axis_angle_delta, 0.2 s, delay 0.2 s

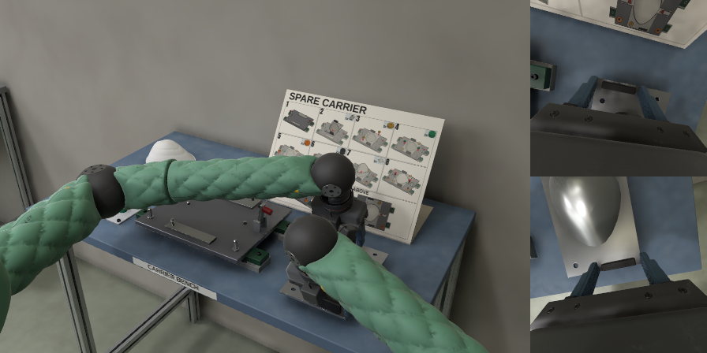R 691 -128 48, 41 2 -91, 6 -100 0, 72. L 901 -53 48, 39 2 -92, 5 -100 0, 72. Base. Camera 12 -466 726, 72 51 -48, 57 -82 -1

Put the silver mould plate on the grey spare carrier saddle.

right position: 0.0 0.0 0.0; gripper: 4.5
left position: 0.0 0.0 0.0; rotation: -0.72 -0.69 0.00 0.4; gripper: 4.5
base: 0.0 0.0 0.0
